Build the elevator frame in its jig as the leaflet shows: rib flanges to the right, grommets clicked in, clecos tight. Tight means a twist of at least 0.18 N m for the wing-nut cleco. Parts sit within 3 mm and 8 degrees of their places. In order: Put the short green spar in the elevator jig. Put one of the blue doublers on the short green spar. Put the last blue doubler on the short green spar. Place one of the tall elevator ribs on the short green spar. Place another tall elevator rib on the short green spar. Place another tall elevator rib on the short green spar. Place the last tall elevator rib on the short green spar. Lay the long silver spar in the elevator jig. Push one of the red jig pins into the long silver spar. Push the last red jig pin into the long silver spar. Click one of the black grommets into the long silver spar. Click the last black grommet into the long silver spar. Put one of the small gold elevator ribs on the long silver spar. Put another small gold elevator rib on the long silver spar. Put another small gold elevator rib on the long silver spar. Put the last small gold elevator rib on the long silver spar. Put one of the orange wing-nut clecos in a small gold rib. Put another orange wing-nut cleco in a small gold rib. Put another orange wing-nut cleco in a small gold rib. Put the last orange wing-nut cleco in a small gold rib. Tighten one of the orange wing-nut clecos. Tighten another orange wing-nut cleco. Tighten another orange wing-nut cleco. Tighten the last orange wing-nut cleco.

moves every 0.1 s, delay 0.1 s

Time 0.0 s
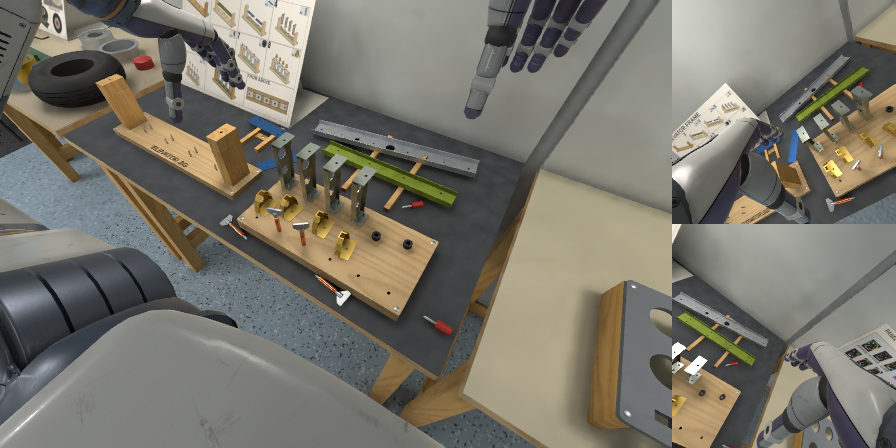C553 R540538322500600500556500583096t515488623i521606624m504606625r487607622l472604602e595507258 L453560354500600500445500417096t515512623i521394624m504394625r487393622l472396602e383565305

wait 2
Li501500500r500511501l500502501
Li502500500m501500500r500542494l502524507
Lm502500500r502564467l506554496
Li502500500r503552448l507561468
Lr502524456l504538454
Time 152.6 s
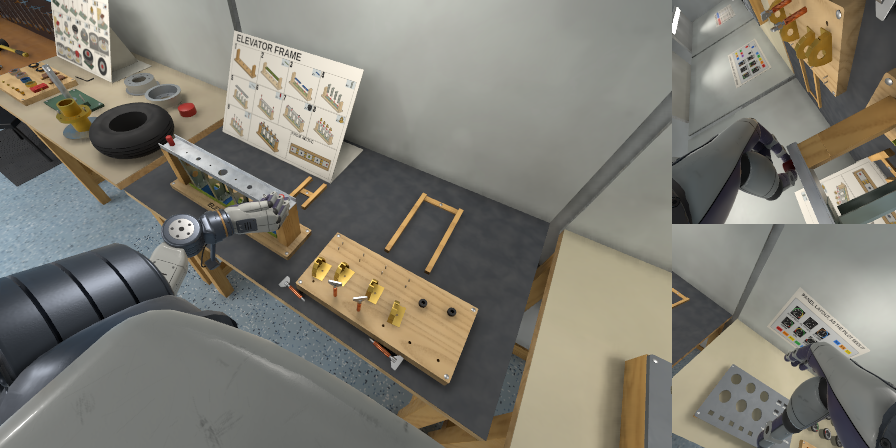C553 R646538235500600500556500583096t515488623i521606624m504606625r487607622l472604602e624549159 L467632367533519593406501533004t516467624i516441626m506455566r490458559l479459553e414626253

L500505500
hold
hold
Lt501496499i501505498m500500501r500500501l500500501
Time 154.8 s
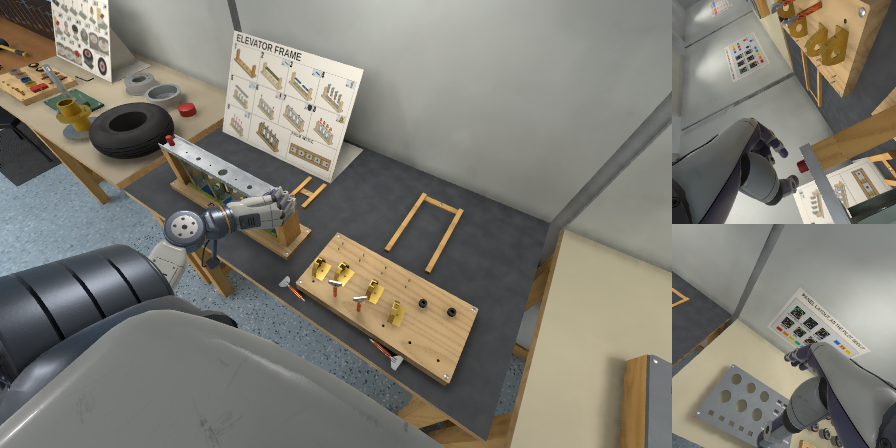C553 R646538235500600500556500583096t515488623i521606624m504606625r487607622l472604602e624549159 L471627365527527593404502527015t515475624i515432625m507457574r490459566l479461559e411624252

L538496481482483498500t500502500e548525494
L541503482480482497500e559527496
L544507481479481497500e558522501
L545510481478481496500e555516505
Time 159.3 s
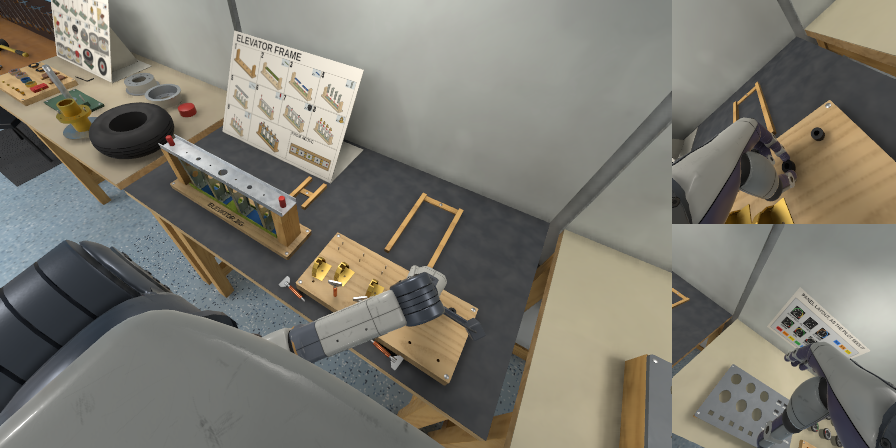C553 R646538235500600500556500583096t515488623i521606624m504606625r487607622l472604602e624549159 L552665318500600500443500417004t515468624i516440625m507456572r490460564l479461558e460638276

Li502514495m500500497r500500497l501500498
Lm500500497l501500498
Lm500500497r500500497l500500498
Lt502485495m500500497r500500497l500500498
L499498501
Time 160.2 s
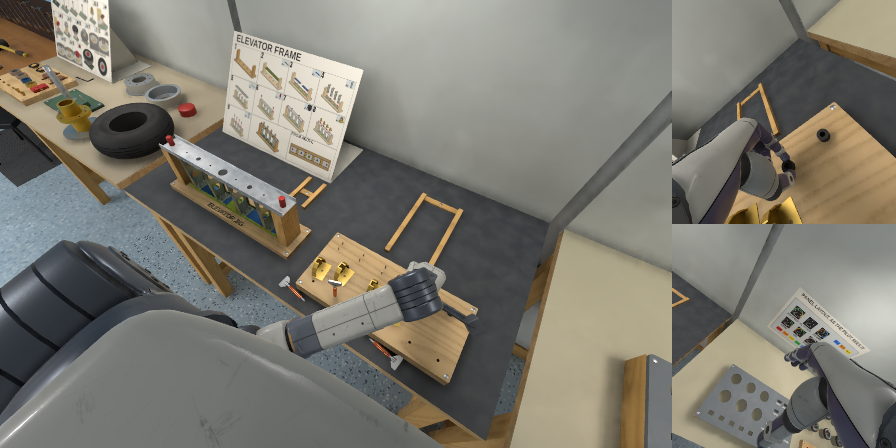C553 R646538235500600500556500583096t515488623i521606624m504606625r487607622l472604602e624549159 L550661320500600501443501418004t515467624i516440625m507456565r490460558l479460553e458637282

L463474527499499500500m500499498r500499499l500499499e473491523
L461472529499499500500
L460471529500499501500
L460472530500498501500t502486496r499498499
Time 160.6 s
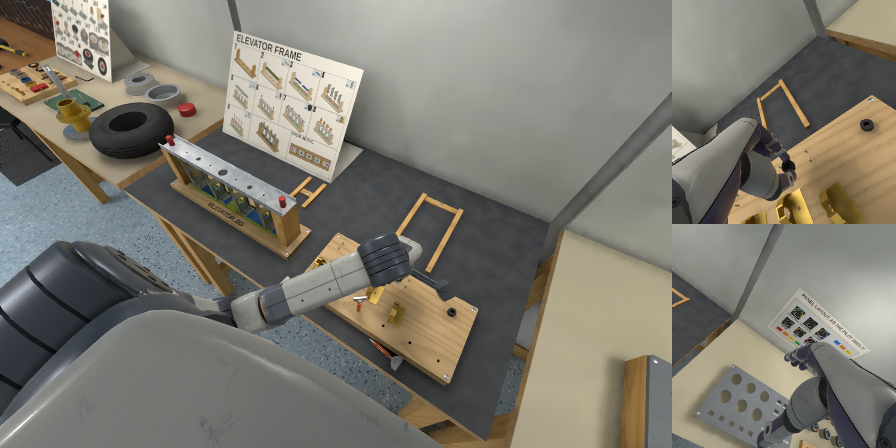C553 R646538235500600500556500583096t515488623i521606624m504606625r487607622l472604602e624549159 L536650330501600500445500417004t515467624i516440625m507455563r490459557l478459551e446633293

L461472530500498500500
L461473529500497500500
L458474530500496500500
L457477529500494500500
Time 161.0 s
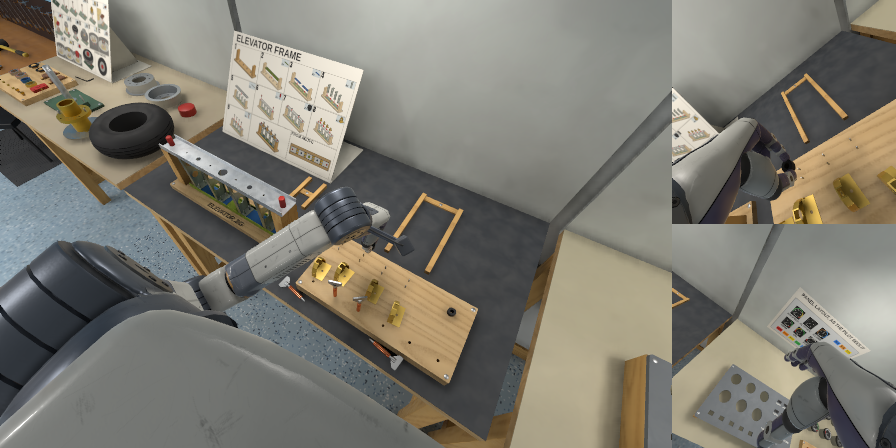C553 R646538235500600500556500583096t515488623i521606624m504606625r487607622l472604602e624549159 L518638343501600500448501415004t515467624i516440625m507455563r490457556l478458551e435628299

L456479529500492500500
L456481528500491501500
L454483529501489501500
L454485529501487500500
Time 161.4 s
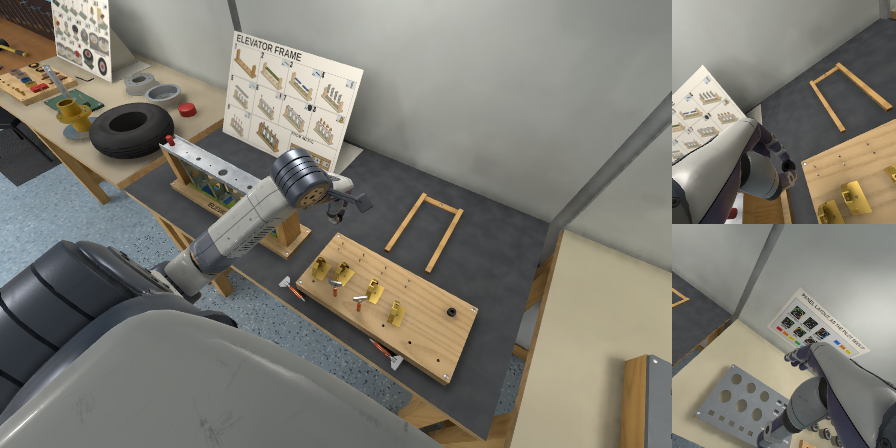C553 R646538235500600500556500583096t515488623i521606624m504606625r487607622l472604602e624549159 L499629355501600500457500410004t515467624i516440625m507455563r490457556l478458551e424622303

L453488528501485500500
L452490527501483500500
L452493525501481500500
L454496524501480501500
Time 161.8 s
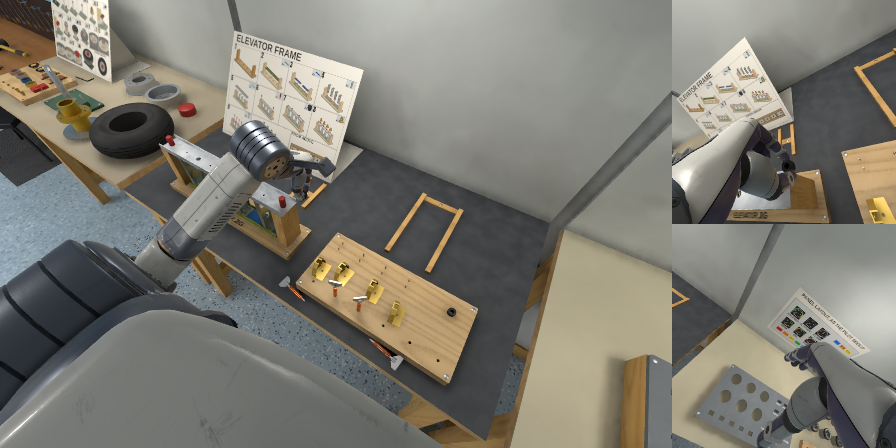C553 R646538235500600500556500583096t515488623i521606624m504606625r487607622l472604602e624549159 L479623367501600502478502403004t515467624i516440625m507455563r490457556l478458551e415618301

L454498525501480501500
L452499526501481500500e490494498
L451501527501482500500
L451502528501484501500
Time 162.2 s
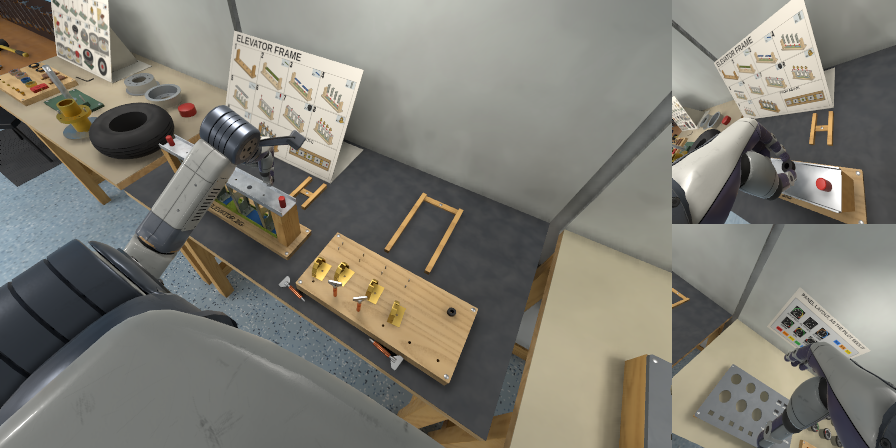C553 R646538235500600500556500583096t515488623i521606624m504606625r487607622l472604602e624549159 L459622378501600503507503400004t515467624i516440625m507455563r490457556l478458551e411616300

L451504528501485501500
L451505528501487501500
L452507529501489500500
L453508530501490500500
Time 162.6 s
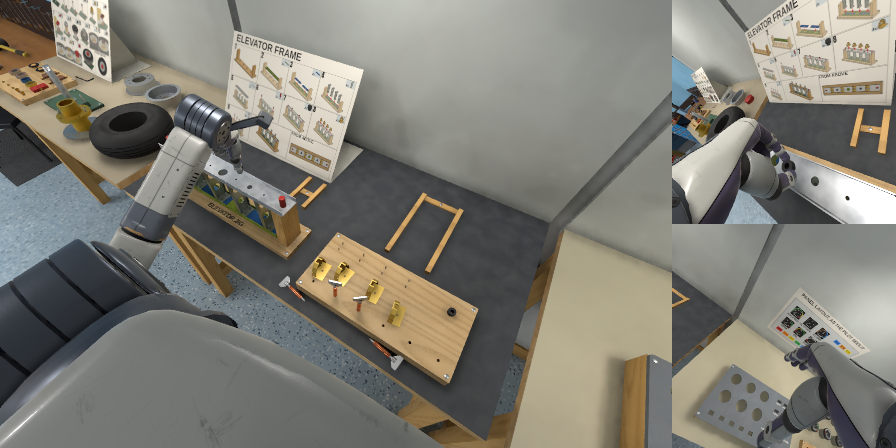C553 R646538235500600500556500583096t515488623i521606624m504606625r487607622l472604602e624549159 L438623390499600503528503404004t515467624i516440625m507455563r490457556l478458551e408614300

L454509530500492501500e494489509
L454510531500493501500
L457511530501495500500
L461510527501497500500
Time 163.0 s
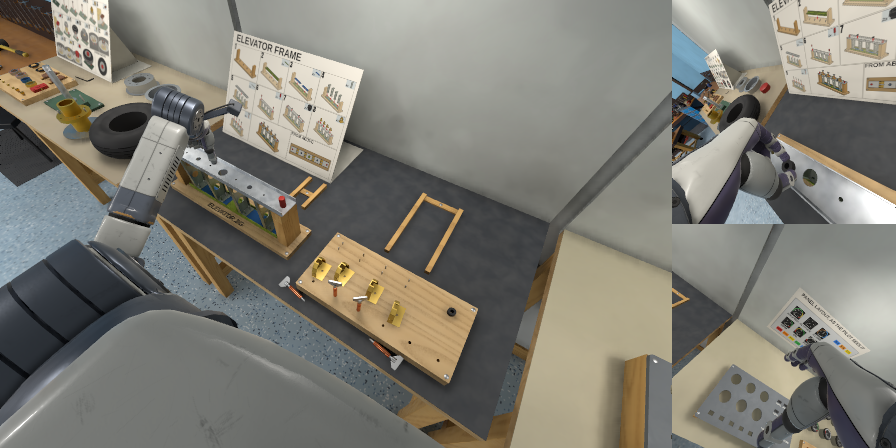C553 R646538235500600500556500583096t515488623i521606624m504606625r487607622l472604602e624549159 L417627403499600503540503409004t515467624i516440625m507455563r490457556l478458551e407610304

L469508521501498501500
L478506515
L490503508501499501500
hold
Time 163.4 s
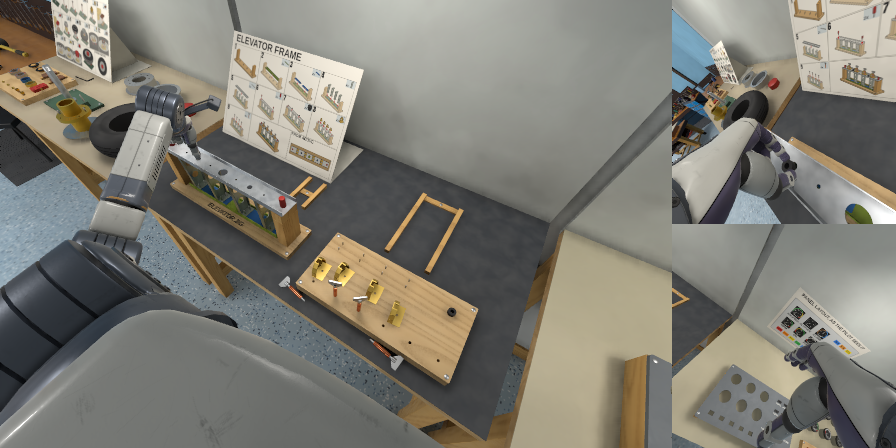C553 R646538235500600500556500583096t515488623i521606624m504606625r487607622l472604602e624549159 L404631412499600503544503410004t515467624i516440625m507455563r490457556l478458551e406606308

L501500500
hold
hold
L501502501498500505500
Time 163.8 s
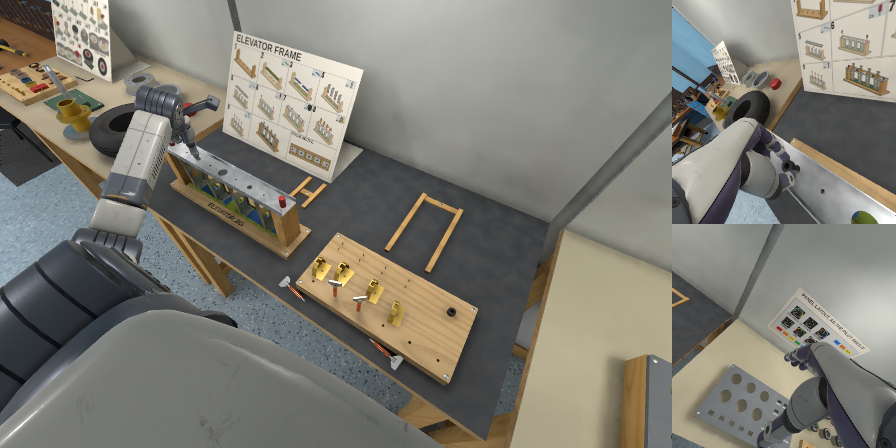C553 R646538235500600500556500583096t515488623i521606624m504606625r487607622l472604602e624549159 L403631413498600504544504410004t515467624i516440625m507455563r490457556l478458551e406606309

L503503502495500510500
L504503502494500512500
L504504502495500511500
L502504501497500507500
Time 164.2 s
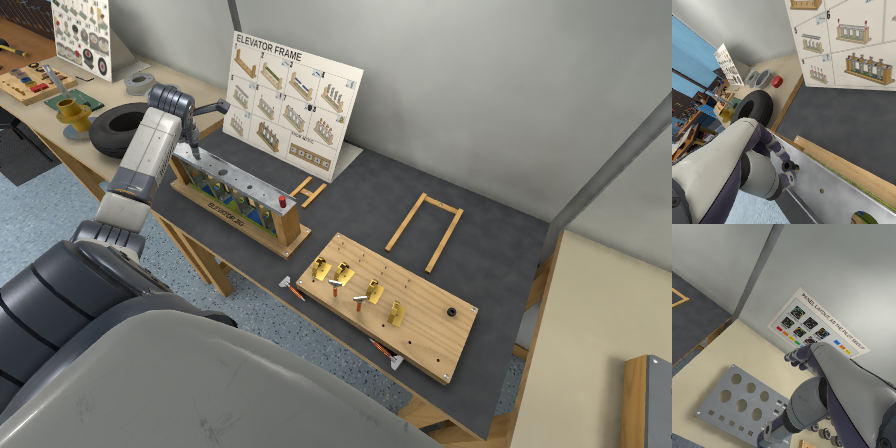C553 R646538235500600500556500583096t515488623i521606624m504606625r487607622l472604602e624549159 L403632413487599498544504410004t515467624i516440625m507455563r490457556l478458551e407604312

L500504500498500503500
L499504500
L500503500
L501503500
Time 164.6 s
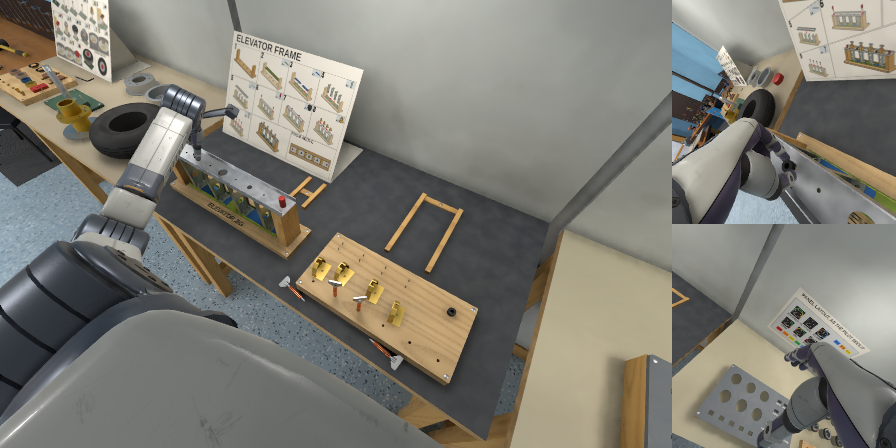C553 R646538235500600500556500583096t515488623i521606624m504606625r487607622l472604602e624549159 L403634413481598495543504410004t515467624i516440625m507455563r490457556l478458551e408603313

L502502500
L502502501
L502501501501500499500
L500501500503500495500
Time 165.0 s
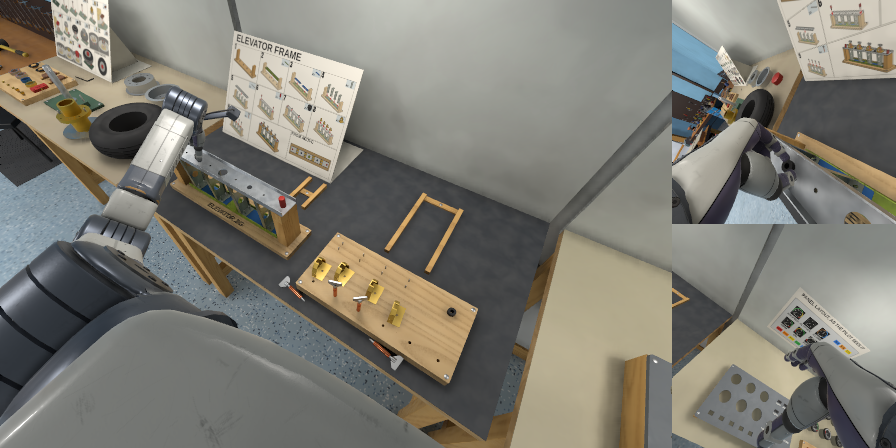C553 R646538235500600500556500583096t515488623i521606624m504606625r487607622l472604602e624549159 L404635413480598495543504410004t515467624i516440625m507455563r490457556l478458551e408604313

L497500499505500490500
L496501498506500487500
L496501498506500488500
L497501498504500493500
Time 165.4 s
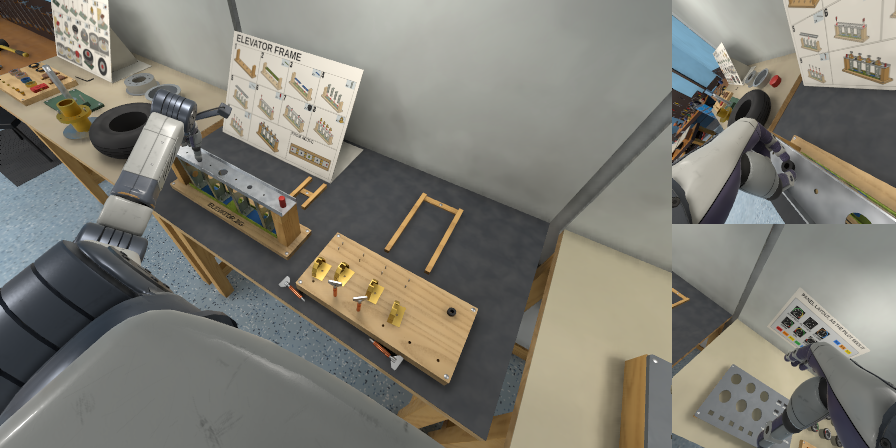C553 R646538235500600500556500583096t515488623i521606624m504606625r487607622l472604602e624549159 L404635413493600501544504410004t515467624i516440625m507455563r490457556l478458551e407606310

hold
L499501500
hold
hold
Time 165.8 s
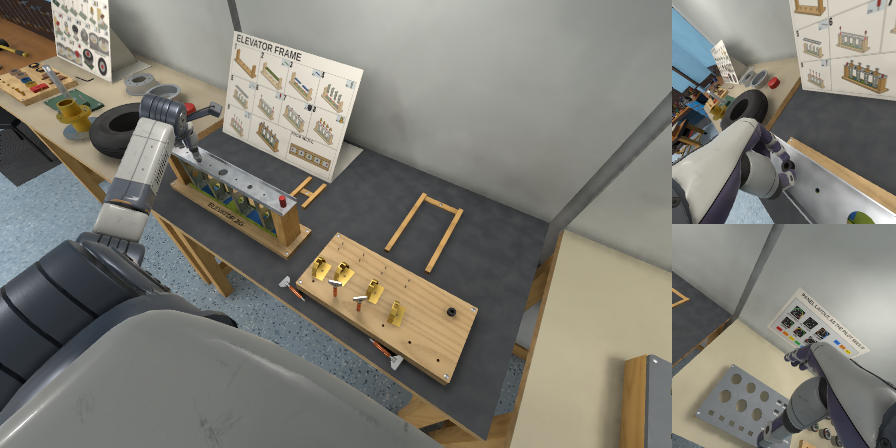C553 R646538235500600500556500583096t515488623i521606624m504606625r487607622l472604602e624549159 L403635413499600505544505410004t515467624i515439625m507455563r490457556l478458551e407607308

hold
Lt501493498i501508498
Lt499500500i500501500
Lt500502500i500498500
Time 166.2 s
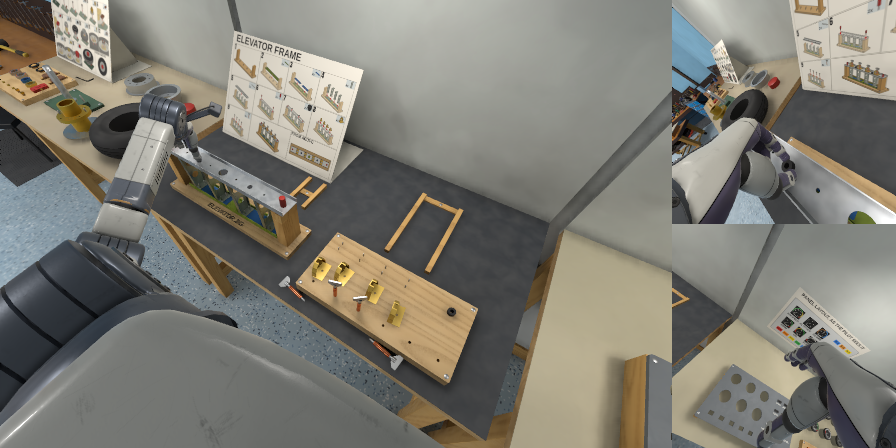C553 R646538235500600500556500583096t515488623i521606624m504606625r487607622l472604602e624549159 L403635413499600505544505410004t516467624i515439625m507455563r490457556l478458551e407607308

Lt500504500i500496500
L500501500t500504500
hold
hold
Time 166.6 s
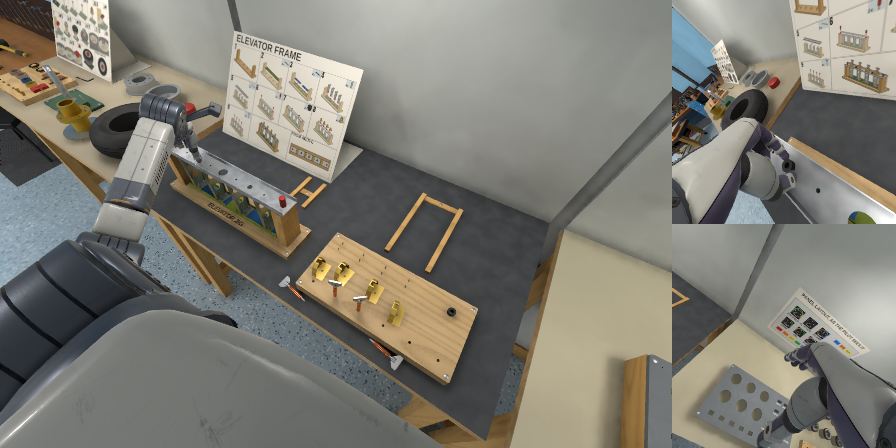C553 R646538235500600500556500583096t515488623i521606624m504606625r487607622l472604602e624549159 L403635413499600505544505410009t516469624i515435626m507455563r490457556l478458551e407607308

Lt500503500
L500497500
L500491500499500499500t499503501
L500489499498500499500m500501503r500501502l500501502
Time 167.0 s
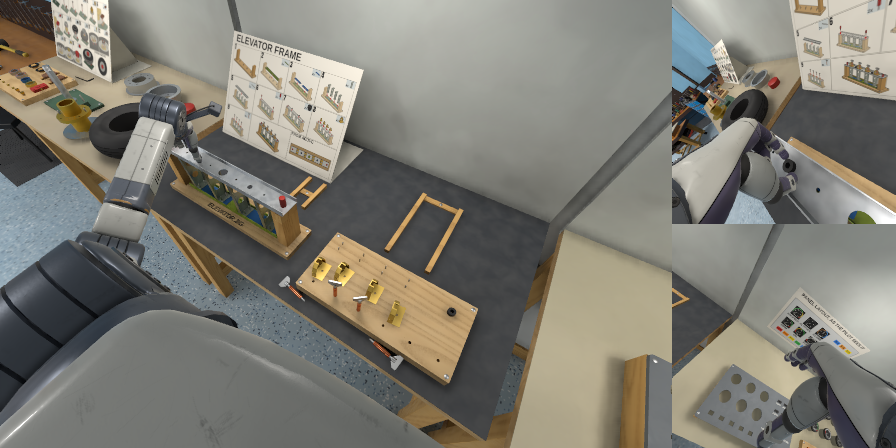C553 R646538235500600500556500583096t515488623i521606624m504606625r487607622l472604602e624549159 L403634413499600504544504410012t516472624i515435626m507455563r490457556l478458551e407607308

L501492498495500498500m500501507r501503503l500501504
L502496496493500497500t500503500i500496500m499501508r500502506l500501503
L502497496492500496500r500501504l501502503
L502499495492500496500m499499503l501502503
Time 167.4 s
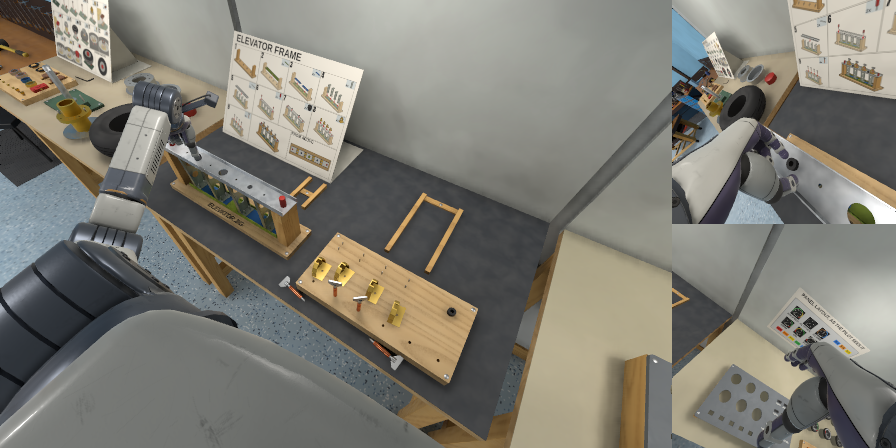C553 R646538235500600500556500583096t515488623i521606624m504606625r487607622l472604602e624549159 L404631411502600497544496410015t515474624i515432626m506457570r490460560l478460555e406604311

L502499496492500497500m500500502r500500502l501501503
L502500496493500497500m500500502r500500502
L502499496494501497500m500500502r500500502l500500502
L501499497495501498500m500500502r500500502
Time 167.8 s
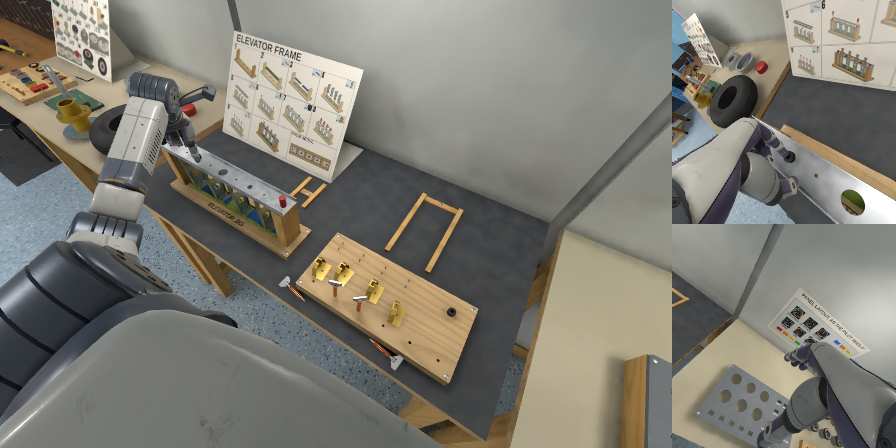C553 R646538235500600500556500583096t515488623i521606624m504606625r487607622l472604602e624549159 L405631409508599486544484411017t515476624i515430626m506456572r490460563l479461558e407602314

Lr500500502
Lr500500502
hold
Ll501500501
L500503500
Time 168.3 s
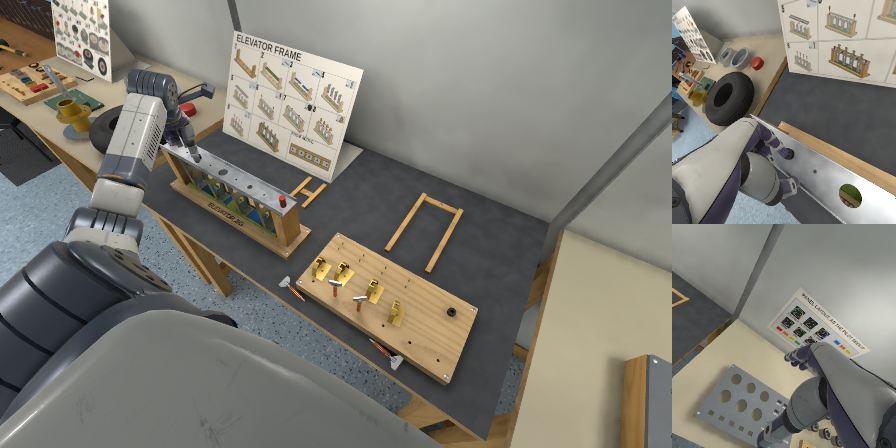C553 R646538235500600500556500583096t515488623i521606624m504606625r487607622l472604602e624549159 L405630408509598483543481412017t515476624i515430626m506457574r490460566l478461559e407600315

L500508500
L500512500
L500514499
L501517498
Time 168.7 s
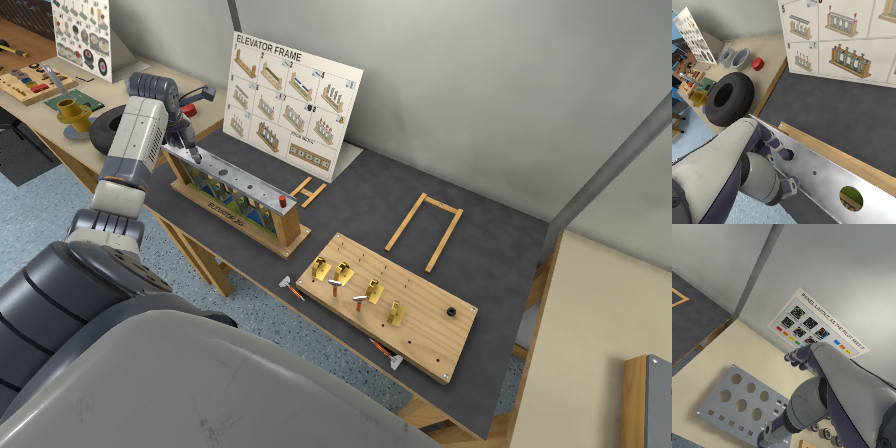C553 R646538235500600500556500583096t515488623i521606624m504606625r487607622l472604602e624549160 L405632409508598484543482411016t515476624i515432625m506457574r490460566l479461560e407601315

L501519499
L501520498i499497501
Li499496501
Li499494502
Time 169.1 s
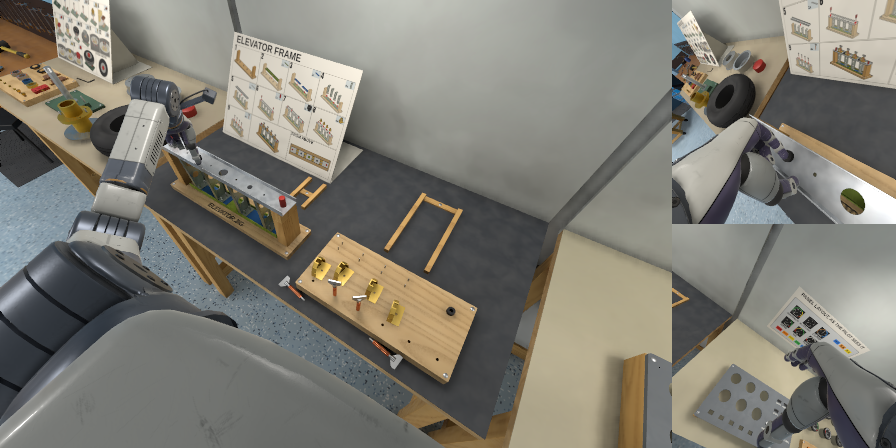C552 R646538235500600500556500583096t515488623i521606624m504606625r487607622l472604602e623549160 L404633410507599486543484411015t515476624i515434624m506457574r490460566l479461560e407602315

hold
Li500493502
L501515498
L501508498i500492502
L504501496
L509494494i499493502
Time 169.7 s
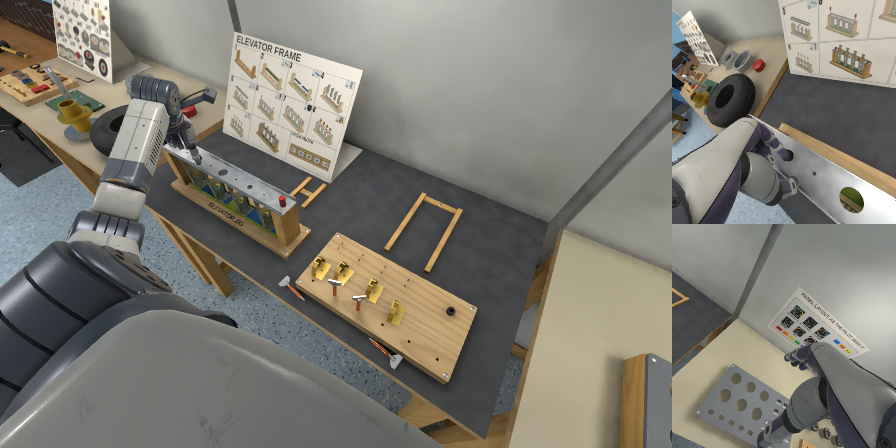C552 R646538235500600500556500583096t515488623i521606624m504606625r487607622l472604602e623549160 L405632409507599485543483411016t515476624i515432625m506456574r490460566l479461560e407602315

L520491489t500501500i500493501
L533489481500502499500i500499500
L545490475i502505499
L547491472500503500500t500501500i500505499
